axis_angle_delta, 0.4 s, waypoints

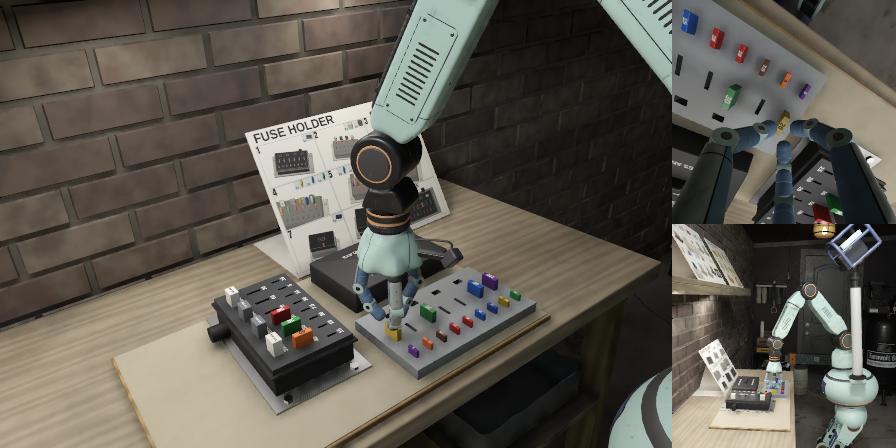R 375 182 73, 0 0 -100, -9 100 0, 19, tips 0 -18 146, 15 8 146, -15 9 146. Base. Camera -175 546 555, 80 -41 -44, -48 -87 -6

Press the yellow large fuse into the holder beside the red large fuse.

position: 0.0 -0.1 -1.5; rotation: -0.17 0.17 0.97 0.1; gripper: 2.5; thumb: 0.0 -0.3 0.0; index: 0.3 0.2 0.0; middle: -0.3 0.2 0.0
base: 0.0 0.0 0.0
